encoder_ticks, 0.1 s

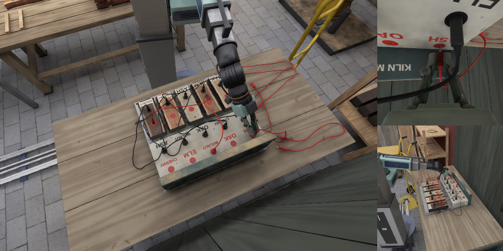R joints 86 80 49 49 28 -42 -41, 171 -687 931, 36 -61 -71, 86 50 0, 12. Torso joints 696. Base. Camera -105 -936 1606, 5 41 -91, 99 -13 -1
3025,2961,49,49,2366,1572,1586,12,696,0,0,2048

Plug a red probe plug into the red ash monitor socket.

3025,2940,51,51,2377,1590,1571,0,696,0,0,2048
